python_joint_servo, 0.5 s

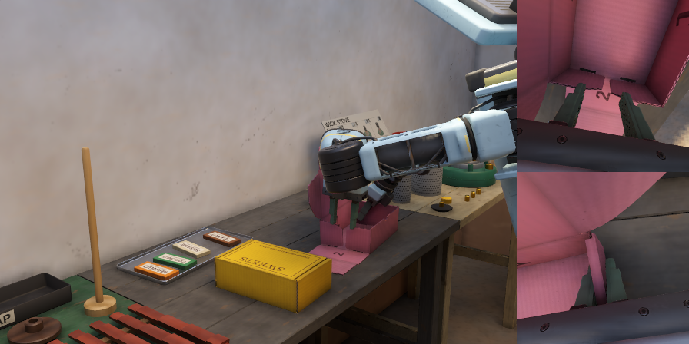R joints 84 33 -91 103 35 -71 76, 534 -124 30, 51 3 -86, 6 -100 0, 10. L joints 93 27 -86 96 72 -86 -18, 486 96 82, 5 -1 -100, -100 -5 -5, 47. Torso joints 459. Base. Camera -175 1370 572, 58 -78 -24, -81 -59 -2
right.servo_j([1.474, 0.575, -1.589, 1.794, 0.619, -1.242, 1.328])
right.gripper.move(0.010)
left.servo_j([1.620, 0.466, -1.504, 1.681, 1.257, -1.506, -0.307])
left.gripper.move(0.047)
torso.move(0.459)
base.move(0.000, 0.000, 0.000)

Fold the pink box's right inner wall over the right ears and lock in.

right.servo_j([1.441, 0.559, -1.600, 1.740, 0.598, -1.198, 1.321])
right.gripper.move(0.007)
left.servo_j([1.613, 0.459, -1.512, 1.660, 1.255, -1.499, -0.319])
left.gripper.move(0.048)
torso.move(0.457)
